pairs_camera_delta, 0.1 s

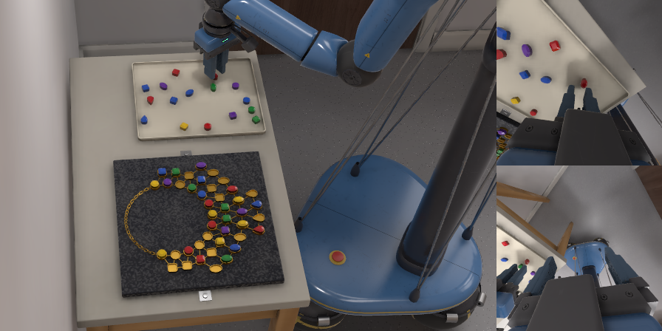R -28 -450 1935, -9 61 79, 44 -69 58, 94. L -75 -218 1872, -9 62 78, 74 -48 47, 20. Base. Camera 1387, 9 -61 -79

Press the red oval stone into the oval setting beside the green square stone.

R: position x=+0 y=+0 z=+0 | L: position x=-1 y=-8 z=+12 rotation rx=+0.8 ry=-0.5 rz=-0.5
